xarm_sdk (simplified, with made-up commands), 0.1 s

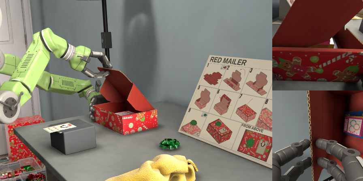R 543 3 979, 86 4 -50, -50 -3 -86, 8, tips 18 -19 147, 18 5 146, -18 7 147, -18 -16 147. L 599 91 796, 6 -97 -24, -100 -6 0, 126, tips 19 81 141, 18 -82 141, -18 -81 141, -18 81 142. Base. Camera -38 -1281 1169, 48 86 -19, 87 -49 -5
right.set_servo_cartesian([543.3, 3.1, 978.8, -120.2, -0.1, -87.2])
right.set_gripper_position(53)
right.move_thumb(18.1, -19.0, 146.7)
right.move_index(18.4, 4.9, 146.4)
right.move_middle(-18.4, 6.6, 146.9)
right.move_ring(-18.4, -15.5, 147.2)
left.set_servo_cartesian([598.9, 90.6, 796.4, 179.6, -76.0, -86.2])
left.set_gripper_position(850)
left.move_thumb(18.6, 80.8, 141.3)
left.move_index(18.4, -82.4, 140.6)
left.move_middle(-18.4, -81.3, 141.4)
left.move_ring(-18.4, 81.3, 141.8)
base.move(0.0, 0.0, 0.0)

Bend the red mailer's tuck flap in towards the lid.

right.set_servo_cartesian([543.2, 3.0, 978.9, -120.2, -0.1, -87.1])
right.set_gripper_position(4)
right.move_thumb(18.1, 0.0, 138.2)
right.move_index(18.4, -18.5, 131.4)
right.move_middle(-18.4, -16.6, 131.8)
right.move_ring(-18.4, 12.5, 132.7)
left.set_servo_cartesian([598.8, 90.6, 796.7, 179.3, -76.0, -86.0])
left.move_thumb(18.6, 62.4, 147.5)
left.move_index(18.4, -53.3, 150.6)
left.move_middle(-18.4, -48.9, 150.4)
left.move_ring(-18.4, 48.5, 150.8)
base.move(-0.1, -0.2, 0.0)
